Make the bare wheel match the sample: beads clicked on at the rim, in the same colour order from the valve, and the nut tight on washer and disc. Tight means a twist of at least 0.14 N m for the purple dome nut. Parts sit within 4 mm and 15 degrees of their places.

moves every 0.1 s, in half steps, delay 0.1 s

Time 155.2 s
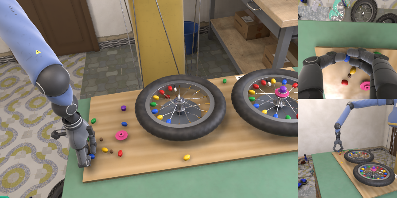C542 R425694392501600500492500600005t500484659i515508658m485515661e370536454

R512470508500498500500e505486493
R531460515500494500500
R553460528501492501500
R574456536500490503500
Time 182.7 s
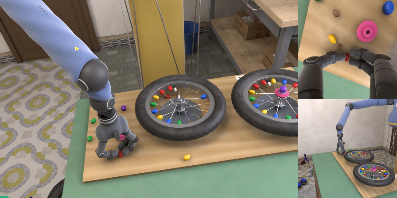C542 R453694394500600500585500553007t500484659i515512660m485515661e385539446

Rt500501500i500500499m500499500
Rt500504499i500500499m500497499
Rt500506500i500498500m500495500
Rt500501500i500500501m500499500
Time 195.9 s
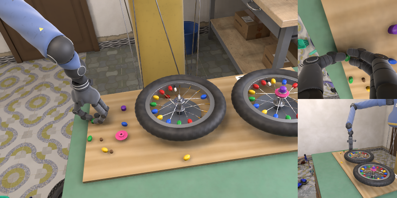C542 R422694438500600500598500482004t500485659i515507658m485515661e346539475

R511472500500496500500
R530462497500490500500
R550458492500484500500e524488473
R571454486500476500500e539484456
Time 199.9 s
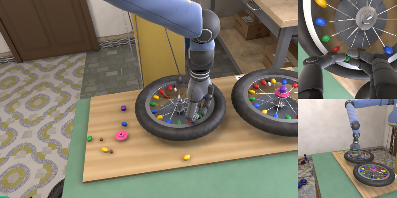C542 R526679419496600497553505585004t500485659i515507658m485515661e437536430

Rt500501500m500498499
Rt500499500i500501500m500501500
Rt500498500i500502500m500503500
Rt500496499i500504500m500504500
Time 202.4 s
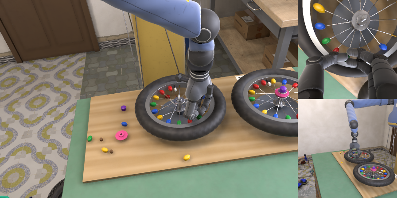C542 R526676419496600504558499581000t500490659i515507660m485507660e436536430

R500516503t500504497i500496498m500496498
R503516503
R501516501
R500516500
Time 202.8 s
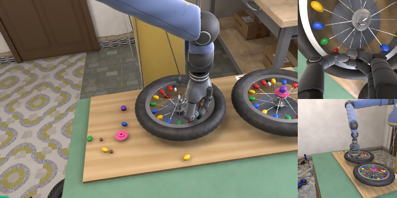C542 R526679419497600504558499581000t500492656i515505659m485505657e436538430

R499516501
hold
hold
R499494501t500500501i500500499m500499502
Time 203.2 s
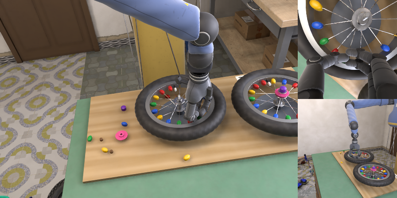C542 R526679419497600504558499581000t500493655i515505659m485505656e436538430

R493474501t500494502i500506501m500506503e497480497
R467458500501504501500t500487502i500513501m500513502
R438452503500508500500t500486502i500515501m500515501
R408460503500512500500m500511501
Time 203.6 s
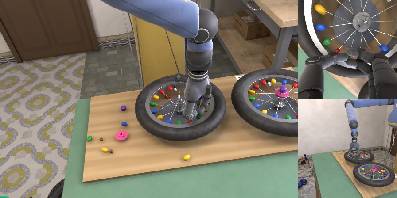C542 R523675419497600504559499581001t500487657i515510659m485511659e433534430

R392472501500514500500e394482521
R387484498499514499500e396486525
R387496498499514499500e397488530
R385502500500512500500
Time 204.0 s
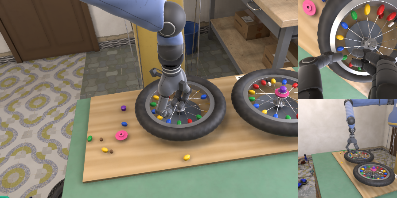C542 R502669418498600503566499575021t500477659i515521660m485521660e411529434

R387502498500512500500
R385502500497514500500
R385504500497514500500e405498547
R387512501499514501500e415496546
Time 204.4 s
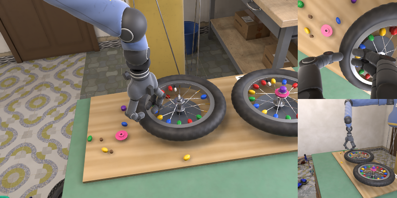C542 R481670417499600503572499569022t500477659i515521660m485521660e389528442

R388522500500514500500e422506548
R392532498499514499500e426514549
R392538498497512500500
R394540500497512500500
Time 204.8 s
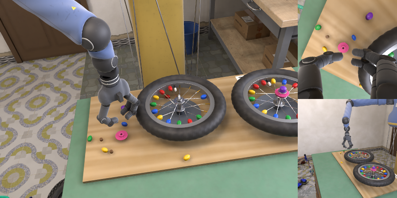C542 R454675416500600502580499560022t500477659i515521660m485521660e371529452

R395540501497512500500
R405536500497512500500e450516543
R418532499497510500500e463510534
R438522497497508500500
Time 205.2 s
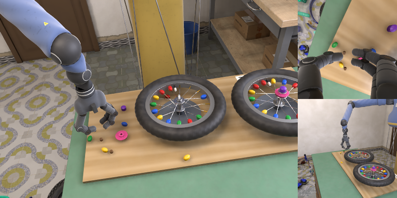C542 R432684416500600501585500553022t500477659i515521660m485521660e358532462

R453516502499506501500
R476508503
hold
hold
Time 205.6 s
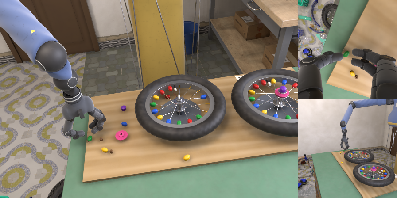C542 R421688415500600500587500550022t500477659i515521660m485521660e354533466

hold
hold
R501504501500494500500
R500512500500488500500
R500516500500488500500
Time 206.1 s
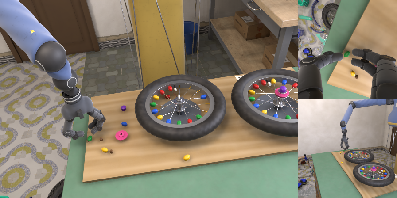C542 R421689415500600500586500551022t500477659i515521660m485521660e354533466

R500514500500492500500
R501512501
R501510504
R501508504
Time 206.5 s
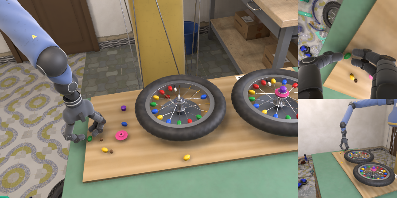C542 R421692415500600500583500556022t500477659i515521660m485521660e355535465

R501506501
R501502501
R501500501
Rt500505500i500496500m500496500
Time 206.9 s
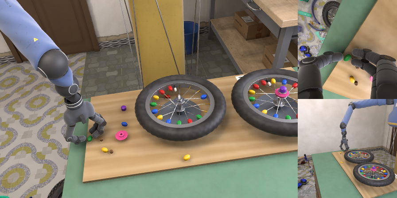C542 R421694415500600500583500556022t500477659i515521660m485521660e356536465

Rt500506500i500495500m500495500
Rm500495500
Rt500504500i500495500m500495500
Rt500503500i500495500m500495500
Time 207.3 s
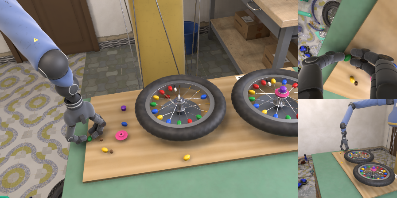C542 R421694415500600500583500556012t500482659i515517660m485517660e356536465

Rt500503500i500495500m500495500
Rt500499499i500495500m500500499
Ri500495500m500500499
Ri500495500
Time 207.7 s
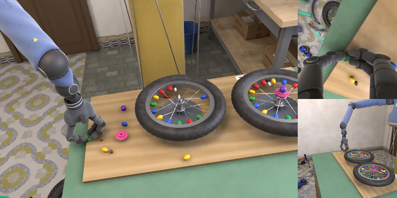C542 R421694415500600500583500556007t500483660i515511660m485515661e356536465

Rt500503499i500500499m500498499
Rt500505499i500500499m500496499
Rt500501500i500500501m500500501
Rt500502499i500498500m500498499
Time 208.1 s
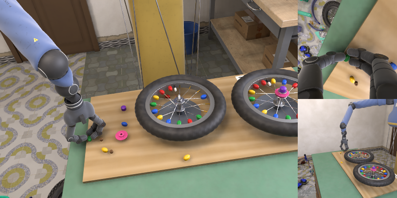C542 R421694415500600500583500556005t500484659i515508659m485515660e356536465

Rt500503498i500497499m500496498
Rt500504497i500496498m500495497
hold
Rt500505497i500497499
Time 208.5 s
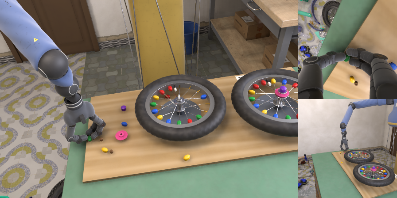C542 R421694415500600500583500556004t500484659i515506659m485515660e356536465

Rt500505498
Rm500494497
Rt500504498m500495498
Rt500501499m500498499
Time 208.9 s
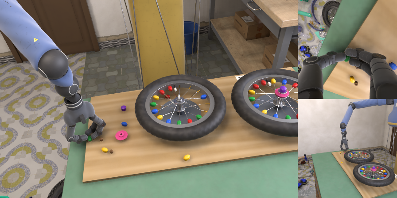C542 R421694415500600500583500556002t500485659i515503658m485516660e356536465

Rt500499500i500501500m500501500
Rt500497500i500503500m500502500
Rt500496500i500505500m500504500
Rt500494500i500513501m500506500
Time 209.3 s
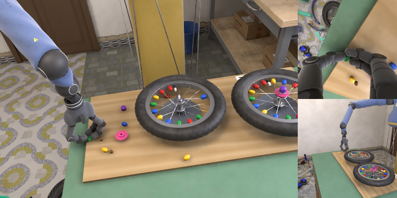C542 R421694415500600500583500556005t500483659i515505658m485517660e356536465

Rt500497500i500513502m500503500
Ri500510502m500501500
Ri500505501
Ri500503501
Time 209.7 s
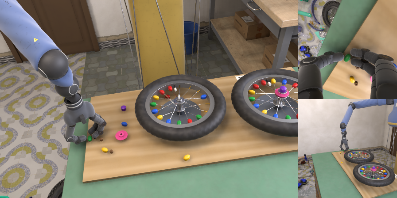C542 R421694415500600500583500556018t500479659i515518660m485520660e356536465

hold
R503496503500506500500
R504496502500514500500
R504496502500516500500
R503496500500516500500e501504499
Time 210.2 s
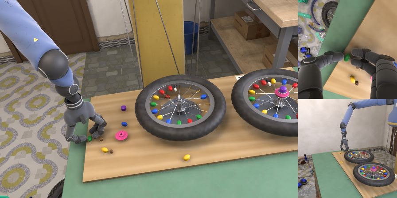C542 R421694415500600500585500552018t500479659i515520660m485520660e356536465

hold
hold
hold
Rt500505500i500495500m500495500
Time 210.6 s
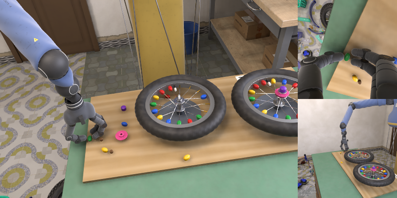C542 R421694414500600500589500546018t500479659i515520660m485520660e356536465

hold
Rt500505500i500495500m500495500
Rt500503500i500495500m500494500
Rt500503500i500495500m500495500
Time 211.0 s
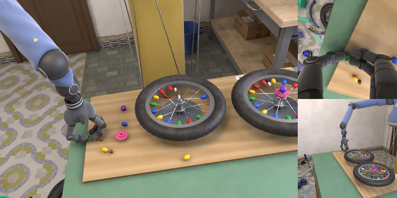C542 R421694414500600500589500546008t500484659i515515660m485515661e356536465

Rt500498500i500495500m500499499
Ri500495500
Rt500502498i500499499m500497498
R503498503t500505498i500499498m500496498
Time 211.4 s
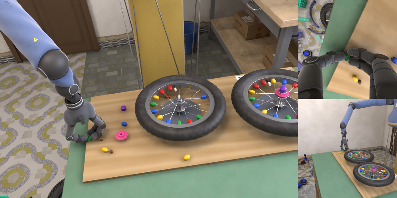C542 R421694414500600500589500546006t500483659i515509660m485514660e356536465

Rt500506497i500499498m500494498
hold
hold
hold
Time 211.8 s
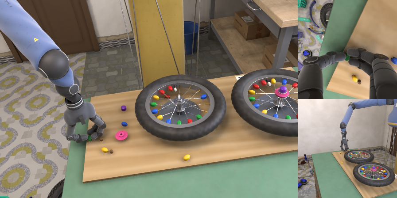C542 R422694415500600500589500546004t500484658i515508658m485514661e356536465

Rt500505498
hold
hold
Rt500502499m500497499
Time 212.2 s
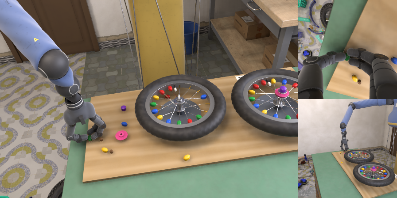C542 R422694415500600500589500546004t500484659i515508658m485514661e356536465

Rt500500499m500499500
Rt500498500i500502500m500502500
Rt500497500i500503500m500503500
Rt500495500i500505500m500505500
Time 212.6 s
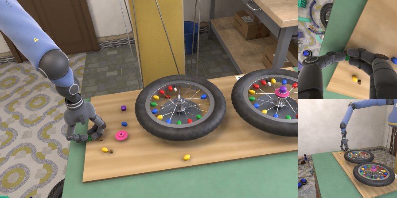C542 R422694415500600500589500546006t500483659i515509658m485515661e356537465

Ri500509501m500505500
Ri500508501
Ri500506501
Ri500503501m500500499
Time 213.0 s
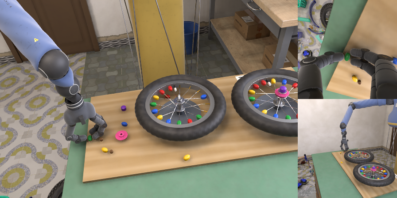C542 R422694415500600500589500546017t500479658i515517659m485520661e356537465

hold
R500496503499498501500
R500496503499490501500i500501500
R500496503500484500500
R500496503500482500500
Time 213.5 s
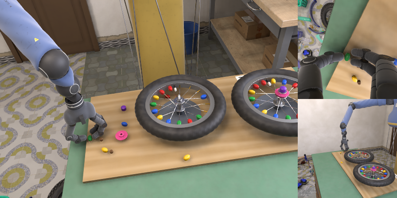C542 R421694415500600500587500549018t500479658i515519660m485519660e356536465

R498498504500482500500
R498498504500482500500
R499496501500486500500
Re503498497
